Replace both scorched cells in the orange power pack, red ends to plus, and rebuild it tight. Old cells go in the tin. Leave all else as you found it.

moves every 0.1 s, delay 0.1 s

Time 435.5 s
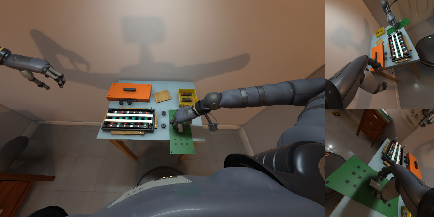C555 R524635312500600500400500501038t515520625i524573626m507573626r490540566l479539560e618554299 L382584340500600501405500470038t515479624i523427626m506427625r490460566l479461560e369553261 E486555

hold
hold
Rt500500499m500500499
Rt500508500i500495500m500495500
Rt500507500i500494500
Ri500494500m500495500
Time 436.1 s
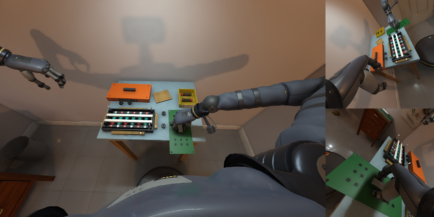C555 R524638312500600500400500501032t515523625i524571626m507570626r490540566l479539560e618554299 L382584340500600501405500470038t515479624i523427626m506427625r490460566l479461560e369554261 E486555

Rt500506500i500494500m500494500
Rt500506500i500494500m500494500
Rt500506500i500494500m500494500
Rt500504499i499499499m500499499
Rt501507498i499497499m500497499
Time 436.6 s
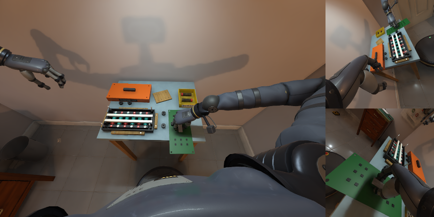C555 R524638312500600500400500501019t515529625i524564626m507564626r490540566l479539560e618554299 L382584340500600501405500470038t515479624i523427626m506427625r490460566l479461560e369554261 E486555

Rt501513496i499494498m499495498r500500498l500500497
Rt502516495i499491498m499492497r500500497l501500497
Rr500500497
Rr500500497l501501498
Rr500500497l500500498
Rt501515495r500500497l500500498
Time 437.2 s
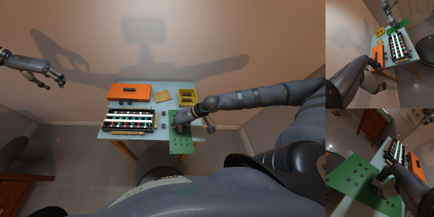C555 R524638312500600500400500501017t515531625i524563626m506563625r490540561l479540555e618554299 L382584340500600501405500470038t515479624i523427626m506427625r490460566l479461560e369554261 E486555

Rr500500497l500500498
R500498500
R500489500r500501498l500501498
R500479500
R500474500
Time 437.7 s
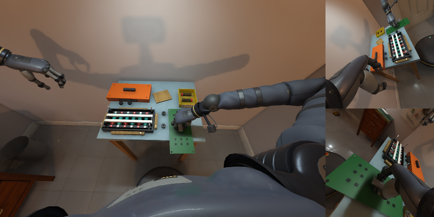C555 R524634312500600500400500501017t515531624i524563626m506563625r490541558l479541552e619553298 L382584340500600501405500470038t515479624i523427626m506427625r490460566l479461560e369554261 E486555

R500472500500501500500r499501499l500501499
R497463500500509500500
R493456501499517500500
R482464503500522500500r500501499
R470477505500525499500
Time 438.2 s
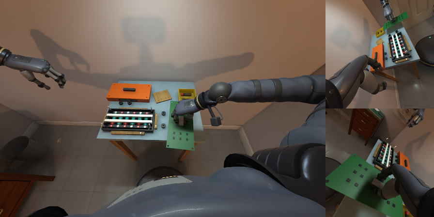C555 R520615313500600500403500523017t514531624i524563626m506563625r490542557l478542552e620549295 L382584340500600501405500470038t515479624i523427626m506427625r490460566l479461560e369554261 E486555

R462484507499526500500
R454491509500527500500
R448497510500529500500
R442499510500532501500
R439499510500533501500e407506543
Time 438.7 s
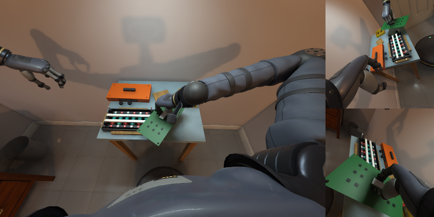C555 R495611318500600500427501568017t514531624i524563626m506563625r490542556l478542551e591549321 L382584340500600501405500470038t515479624i523427626m506427625r490460566l479461560e369554261 E486555

R437500511500534500500e403503532
R437500511501534500500e405505519
R438501510501534500500e407508506
R440503510500534500500e413512495
R453511508500530500500e430514489
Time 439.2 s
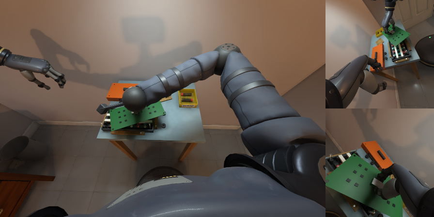C555 R462611325500600500481500598017t514531624i524563626m506563625r490542556l478542551e542553330 L382584340500600501405500470038t515479624i523427626m506427625r490460566l479461560e369553261 E486555

R471520504500524500500
R488517502501514500500
R498507501
hold
hold
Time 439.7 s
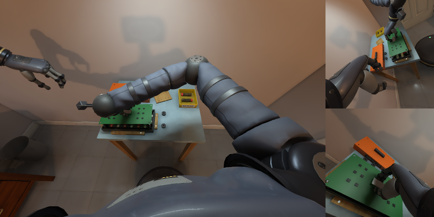C555 R454617326500600500504500600017t514531624i524563626m506563625r490542556l478542551e528558327 L382584340500600501405500470038t515479624i523427626m506427625r490460566l479461560e369554261 E486555

Rt502514496i499492497r500501499l501499501
hold
hold
Rl501499501
hold
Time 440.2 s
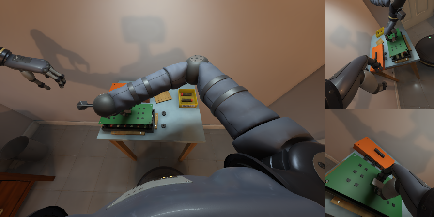C555 R454617326500600500504500600017t515531624i524563625m506563625r490543556l479540552e529558327 L382584340500600501405500470038t515479624i523427626m506427625r490460566l479461560e369554261 E486555

Rl501499501
hold
hold
R500500500
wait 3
R500499499500502501500
R500499499500503501500
R500500499
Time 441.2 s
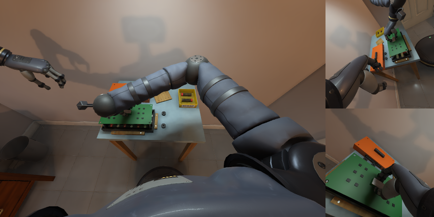C555 R454617326499600500505500600017t515531624i524563625m506563625r490543556l479539553e528558327 L382584340500600501405500470038t515479624i523427626m506427625r490460566l479461560e369554261 E486555

R500501499
R501503500
R501505500
R500507500
R500509500
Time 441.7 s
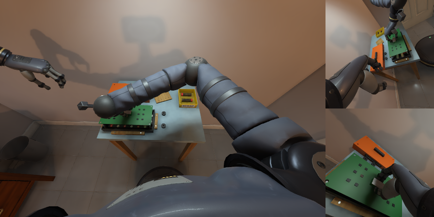C555 R454619326499600501506500600017t515531624i524563625m506563625r490543556l479539553e528560327 L382584340500600501405500470038t515479624i523427626m506427625r490460566l479461560e369554261 E486555

R500511499
R500512499
R500512500
R501511500
R501508500
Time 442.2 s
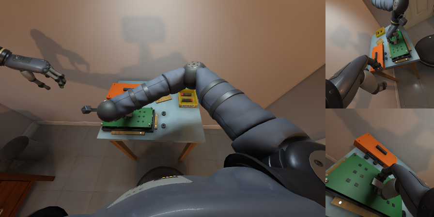C555 R454626326500600500506500600017t515531624i524563625m506563625r490543556l479539553e528564326 L382584340500600501405500470038t515479624i523427626m506427625r490460566l479461560e369554261 E486555

R500505500
R500503500
R500502499
hold
hold
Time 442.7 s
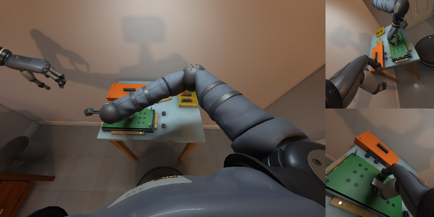C555 R454628326499600501506499600017t515531624i524563625m506563625r490543556l479539553e528565326 L382584340500600501405500470038t515479624i523427626m506427625r490460566l479461560e369554261 E486555

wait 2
Rt501507498i499496499m500496499l500499501
Rt501500500i500499500m500499500l500500501
Rt500499500i500502500m500502500l500501500
R500499500t500498500i500503500m500503500l500501500
R500498500t500497500i500504500m500504500e500495501
R500495500t500493500i500507500m500507500r500499502l501500501
R500488500i500506500m500506500r500496504l501499504
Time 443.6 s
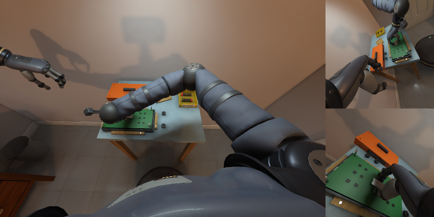C555 R454627326499600500506500600028t514525625i524568626m506568626r490543556l478540553e527563326 L382584340500600501405500470038t515479624i523427626m506427625r490460566l479461560e369554261 E486555

R500480503r500498506
R498473515r500499504l500500503
R496470531r500500502l500500503
R493479547r500500502l500500502e506485503
R490492558500499500500r500500502e501491501
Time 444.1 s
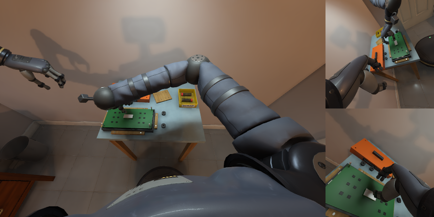C555 R452615339500600500506500600036t514521625i524572626m506572626r490540562l479539559e530556328 L382584340500600501405500470038t515479624i523427626m506427625r490460566l479461560e369554261 E486555

R489499562r500500502e496497499
R489500562r500500502e492502497
R490502562r500500502e488513495 Le500503502
R491506559r500500502l500500501
R493514545500499500500
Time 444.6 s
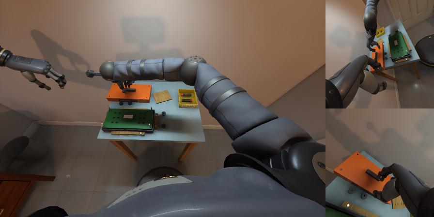C555 R447615372500600500506500600036t514521625i524572626m506572626r490540566l478539559e524559326 L382584340500600500405500470038t515479624i523427626m506427625r490460566l479461560e369554261 E486555

R495519528
R498515512
R499506503
hold
hold
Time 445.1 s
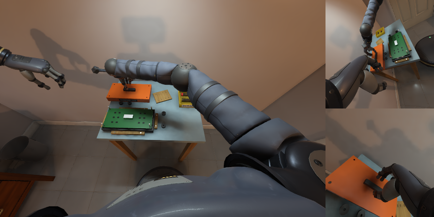C555 R446621379500600500505500600036t514521625i524572626m506572626r490540566l478539560e519562323 L382584340500600501405500470038t515479624i523427626m506427625r490460566l479461560e369554261 E486555

R501508501501502500500
R502515501501503500500
R501519501
R500519501
R500513500
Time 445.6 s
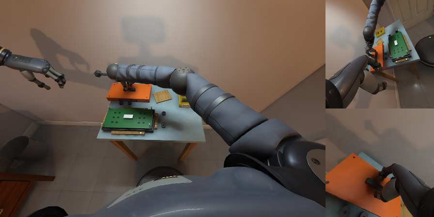C555 R446628380500600500507500600036t514521625i524572626m506572626r490540566l478539560e518566322 L382584340500600501405500470038t515479624i523427626m506427625r490460566l479461560e369554261 E486555

hold
hold
Rt501500500
Rt501505500i500495500m500495500
Rt500506500i500494500m500494500
Ri499494500m500494500
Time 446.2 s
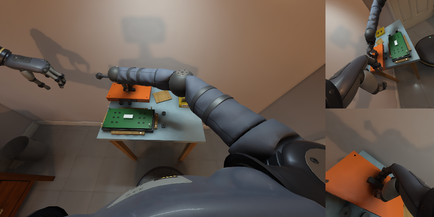C555 R446629380500600501507500600028t515525625i524568626m506568626r490540566l478539560e518567322 L382584340500600501405500470038t515479624i523427626m506427625r490460566l479461560e369554261 E486555

Rt500505500i499494500m500494500
Rt500505500i500494500m500494500
Rt500505500i500494500m500494500
Rt500505500i500494500m500494500
Rt500502499i500498499m500498499
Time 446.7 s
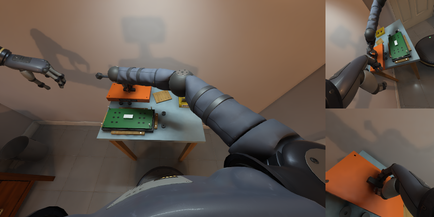C555 R446629380500600501507499600015t515530625i524560626m506560627r490540566l478539560e518567322 L382584340500600501405500470038t515479624i523427626m506427625r490460566l479461560e369554261 E486555

Rt501510497i499495498m500495497r500500499l501500499
Rt502519493i498491496m500492495r500500497l501500497
Rt502524492i498489496m499489495
Rt502523492i498489496r500500497l501500497
Rm499489495r500500497l501500497
Rr500500497
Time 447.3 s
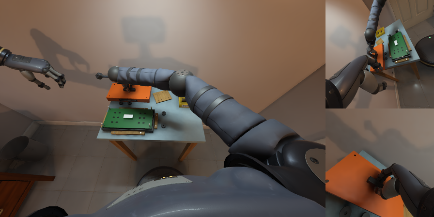C555 R446629380500600500507500600013t515532624i523559625m506560625r490540562l479539556e518567322 L382584340500600501405500470038t515479624i523427626m506427625r490460566l479461560e369554261 E486555

Rr500500497l500500498
R501497500r500500497l500500498
R501487500
R500473500r500501498l500501498
R500461499
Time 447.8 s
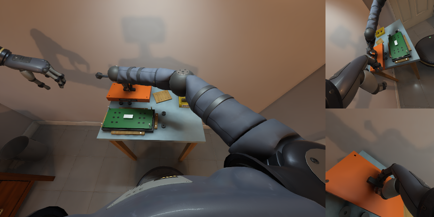C555 R446626379500600500507500600013t515532624i523559625m506560625r491540558l479539553e519565322 L382584340500600500405500470038t515479624i523427626m506427625r490460566l479461560e369554261 E486555

R501453495
R504455480r499501499l500501499
R506464463500499500500
R509480450e521488509
R510492443r500502499l500501499 Le500500501
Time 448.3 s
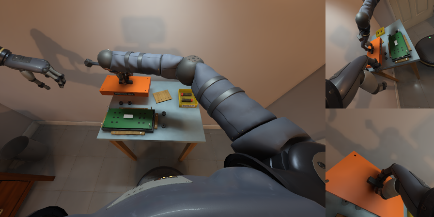C555 R448605369499600501506499600013t515532624i523559625m506560625r490541557l478541551e527555327 L382584340500600500405500470038t515479624i523427626m506427625r490460566l479461560e370554261 E486555

R510499440
R509500439499499500500
R510503439
R509504443e497502499
R507514456e493498498
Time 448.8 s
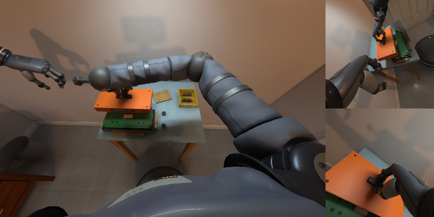C555 R452605337499600501505499600013t515532624i523559625m506560625r490543556l478542550e530556328 L382584340500600501405500470038t515479624i523427626m506427625r490460566l479461560e369554261 E486555

R505522471499499499500e494502498
R502521486
R500516495
R500513499
R501511500
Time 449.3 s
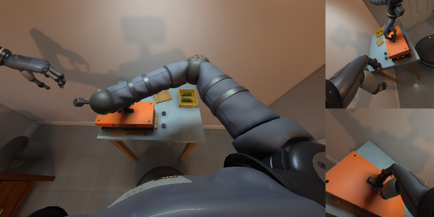C555 R454615326500600500504500600013t515532624i523559625m506559625r490543556l478542550e529559327 L382584340500600501405500470038t515479624i523427626m506427625r490460566l479461560e369554261 E486555

R501506500
hold
hold
Rl501499502
hold
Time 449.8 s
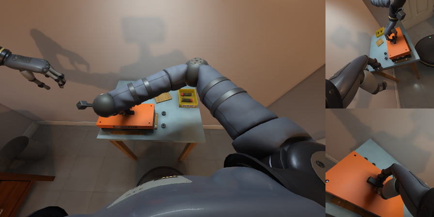C555 R454617326500600500504500600013t515532624i523559625m506560625r490543556l478541551e529560327 L382584340500600501405500470038t515479624i523427626m506427625r490460566l479461560e369554261 E486555

Rl501499502
R500499499l501498502
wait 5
R500498500
R500498501
R500499501
R500501500
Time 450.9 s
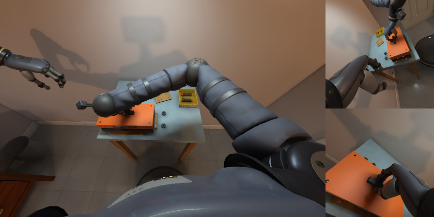C555 R454617327500600500504500600013t515532624i523559625m506560625r490543556l479539553e529560327 L382584340500600501405500470038t515479624i523427626m506427625r490460566l479461560e369554261 E486555

R500502500500501500500
R500503500
R501504499
R501505499
R501505500
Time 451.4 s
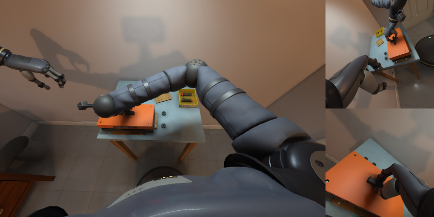C555 R454619326500600500505500600013t515532624i523559625m506560625r490543556l479539553e529562327 L382584340500600501405500470038t515479624i523427626m506427625r490460566l479461560e369554261 E486555

R500505500
R500503500
R500502499
hold
hold
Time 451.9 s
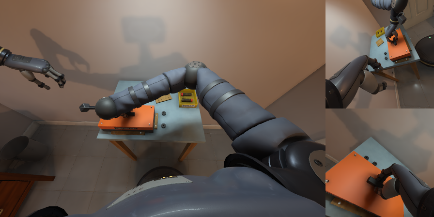C555 R454622327500600500505500600013t515532624i523559625m506560625r490543556l479539553e528563327 L382584340500600501405500470038t515479624i523427626m506427625r490460566l479461560e369554261 E486555

R501500500t502517494i499492497m500492496l500499501
Rt500506499i500497499m500497499
Rt500499500i500501500m500501500l500501500
R500500500t500498500i500502500m500502500l500501499
Rt500497500i499503500m500503500
Rt500496500i500504500m500504500
Rt500488500i500511500m500511500r500498504l500500503
Rt500478499i500513500m500517500r500499504l501500504
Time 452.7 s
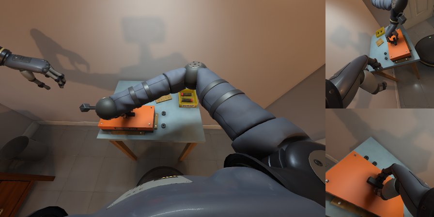C555 R454622327500600500505500600022t515527625i523564625m507564626r490543556l478539553e528563327 L382584340500600501405500470038t515479624i523427626m506427625r490460566l479461560e369554261 E486555

Rt501474498i500519500m500521500r500498507l501499503
Rt501475499i500526500m500524500l501500502
Rt500480499i500528499m499523500r500499505l500500502
Rm499520499r500500502
Rm499520497r500500502
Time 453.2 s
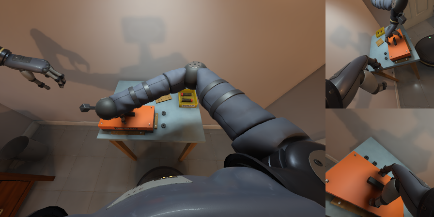C555 R454622327500600500505500600095t515491623i524602625m506599626r490540565l479539558e528563327 L382584340500600501405500470038t515479624i523427626m506427625r490460566l479461560e369554261 E486555

Rm500508499l500500501
Rt500502500m501499500
Rt500514501i500491501m501486501 L512505504499500501500
R500499500t500516501i500488501m500484501 L529514511
Rt500515501i500488500m500487501 L545522517499500502500
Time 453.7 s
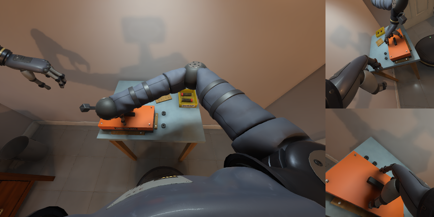C555 R454622327500600500505500600088t515497624i523599626m506602625r490540566l478539559e529563327 L386586341499600500405499470038t515480624i523427626m506427625r490460566l479461560e370555263 E486555

Rt500513500i500489499m500488500 L555526520e509510516
R501498500t500513500i500489500m500488500 L559528521500500502500e512509520
R501497499t500512500i500488500m500488500 L559529521500500502500e515509522
R500491500t500504500i500488500m500488500 L558530520500500502500
R500485500t500502500i500495500m500493500 L557531520500500502500
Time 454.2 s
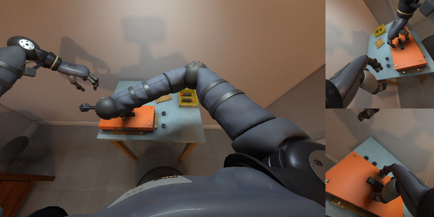C555 R454621327500600500505500600048t515517624i523580625m506581625r490540566l478539559e528562327 L415601351496600499405495470038t515480624i523427626m506427625r490460566l479461560e378561274 E486555

R514483503499491500500t500502500i500496500m500495500e522486508 L548540517
R536485509498478500500m500497500e556481515 L533552512500500501500
R553489513498469500500t500505499i500496500m500496499e581484513 L518554507500500502500
R562495514498466500500t501520495i499489498m500489497r500500497l501501498e596487504 L508547503
R564499514498466499500t500507499i500497499m500496499r500500499l501501500e599489492 L501531500
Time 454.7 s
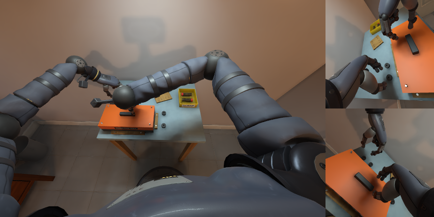C555 R470614330500600498471502596035t515522624i523572625m506573625r490540566l478539559e560554330 L434625358492600498405492471038t515479624i523427626m506427625r490460566l479461560e387572281 E486555

R563501513497466498500t499494501i501503500m500503501r500500501e595491480 L498514499500500500500
R557510513498465498500e583496472
R549527511498464498500t500493501e562503472
R533537508498470498500i500501501e536509481
R514538505499479499500e511512493
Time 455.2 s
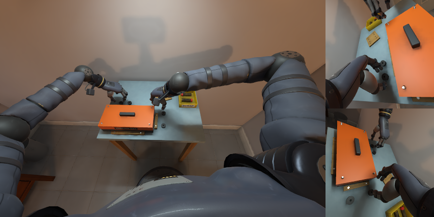C555 R500621336506600496420507559037t515521624i524573625m506573625r490540566l479540559e596554318 L434630358492600498405492471038t515480624i523427626m506427625r490460566l479461560e387573281 E486555

R502528502500488500500e499507500
R499513500500495500500e498503501
Re500502500 L500500499
hold
hold
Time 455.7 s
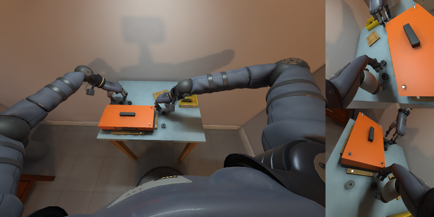C555 R502630337507600496412508546037t515521624i524573626m506573625r490540566l479540559e597556318 L434631358492600498405492471038t515480624i523427626m506427625r490460566l479461560e388573281 E486555

hold
R499506500500500499500 L500506501
R499513501 L500513501
R500518501 L501517501
R500517500 L501517501
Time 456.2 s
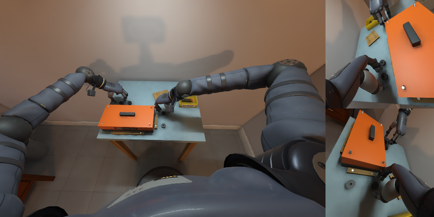C555 R502634337507600496412508546037t515521624i524573626m506573625r490540566l479540559e596559319 L434634358492600498405492471038t515480624i523427626m506427625r490460566l479461560e389576281 E486555

R500511500 L500510500
hold
hold
Ri500501499
Rt500504500i500495500m500496500 Lt500497500i500505500m500504500
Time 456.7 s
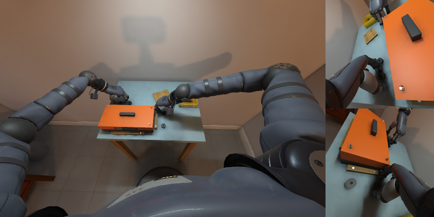C555 R502638337507600496412508546037t515521624i524572625m506573625r490540566l479540559e595560319 L434638358492600498405492471038t515480624i523427626m506427625r490460566l479461560e390577281 E486555

Rm500495500 Lt500496500m500505500
Rt500504500m500495500 Li500506500m500505500
Rt500503500i500494500m500495500 Lt500497500i500506500m500505500
Rt500503500i500494500m500495500 Lt500497500i500506500m500505500
Rt500503500i500494500m500495500 Lt500497500i500506500m500505500
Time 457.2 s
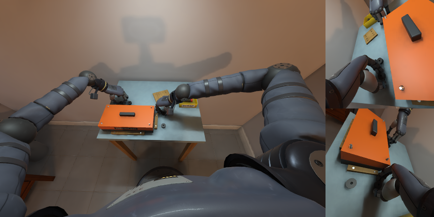C555 R502638337507600496412508546024t515526624i524564626m506565625r490540566l479540559e595560319 L434638358492600498405492471025t515475624i523436626m506435625r490460566l479461560e390577281 E486555

Rt500503500i500494500m500495500 Lt500497500i500506500m500505500
Rt500499500i500499499m500495500 Lt500501500i500501499m500505500
Ri500500499m500498500 Li500500499m500505500
Rt500508499i499495499m500498499r500500499 Lt500498500i500503500m500501500
Rt501515497i499492499m500497498r500500497l500500497 Lt500490498i499506499m500502498r500500499l500500499
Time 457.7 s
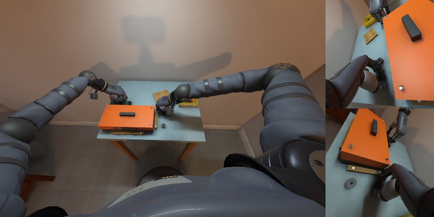C555 R502638337507600496412508546020t515526624i524561625m506561626r490540566l479540559e595560319 L434638358492600498405492471021t515476624i524439626m506440626r490460566l479461560e390577281 E486555

Rt501511497i499494498 Lt501485497i499508498m500504498r500500497l500500497
Rt501511497i499493498m500496498r500500497 Lm500504498
Rt501512497m500495498r500500497l501500498 Li499508498m499505498r500500497l501500497
Ri499492498r500500497l501501498 Lr500500497
Rr500500497l500501498 Lr500500497l501500498
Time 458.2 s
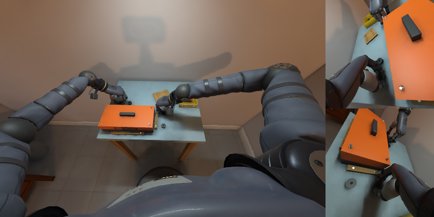C555 R502638337507600496412508546018t515528624i524560626m506561625r490540561l479540555e595560319 L434638358492600498405492471018t515473624i524440626m506440625r490460562l479461556e390577281 E486555

Rt502513497i498492497r500500497l500500498 Lt502487497i498508497m500505498r500500497l500500498
R500499500l500500498 L500499500
R500492500t502514497r500501498l500501498 L500493500r500499497l500500498
R500485500500498500500t502514496l500501498 L500485500500497500500
R500480499500486500500i498491497m499494497r499501499e500476502 L500478500500484500500
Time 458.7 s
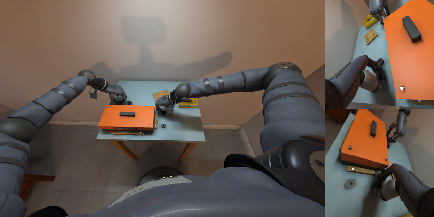C555 R502635337507600496411508545017t515528624i524560626m506561625r491541557l479541552e596559318 L434635358492600498405492469018t515473624i524440626m506441625r491460558l479460553e389576281 E486555

R501479499500473500500r499501499l500501499 L500474500500470500500t501486496r499499499l500499499e480483486
R500477500500467500500t501515496 L499472500500463500500t501485496i499509497
R500478500500466500500t501516496i498490497m500494498r500501499 L500472500500462500500t502483496i499510497m500506498r499499499l500499499
R500478500500465500500r500502499e494493503 L501473500500462499500t502482495i498511496m500506497r500498499l500499499e492490494
R500477499500463500500e491497505 L500474499500460499500m500507497e493487495
